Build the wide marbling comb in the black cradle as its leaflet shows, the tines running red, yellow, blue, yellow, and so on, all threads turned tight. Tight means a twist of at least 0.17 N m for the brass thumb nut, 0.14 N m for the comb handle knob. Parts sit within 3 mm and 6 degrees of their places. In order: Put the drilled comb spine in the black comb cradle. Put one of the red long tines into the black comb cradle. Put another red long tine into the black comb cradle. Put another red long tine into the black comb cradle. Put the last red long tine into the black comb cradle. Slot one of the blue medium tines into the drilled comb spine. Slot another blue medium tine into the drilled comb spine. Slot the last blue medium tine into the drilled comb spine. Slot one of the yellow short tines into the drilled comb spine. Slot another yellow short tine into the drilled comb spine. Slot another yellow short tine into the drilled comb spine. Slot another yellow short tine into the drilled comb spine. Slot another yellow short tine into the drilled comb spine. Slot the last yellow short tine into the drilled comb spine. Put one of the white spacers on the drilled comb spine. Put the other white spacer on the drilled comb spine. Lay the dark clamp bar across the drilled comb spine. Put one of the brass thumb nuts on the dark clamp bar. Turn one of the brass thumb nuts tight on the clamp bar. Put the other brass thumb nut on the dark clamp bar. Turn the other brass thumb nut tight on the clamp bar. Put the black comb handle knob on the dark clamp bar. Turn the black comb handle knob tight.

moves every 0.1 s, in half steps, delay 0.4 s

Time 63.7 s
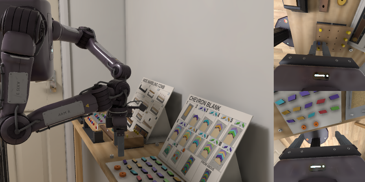C510 R485599545500600500517500401110e409565501 L481614637500600500594500533020e437502679

hold
hold
hold
hold
hold
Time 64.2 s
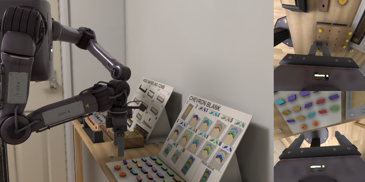C510 R486600545500600500517500401110e409565501 L481615637500600500594500533020e437502678

hold
hold
L500482498
L500462498
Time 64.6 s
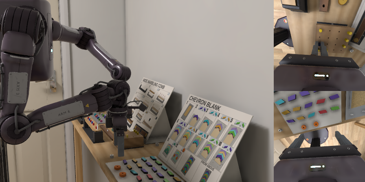C510 R485600545500600500517500401110e409565501 L481615637500600500594500533008e437502678

L500436498
L496418501
L473428523
L446450549
L432472565
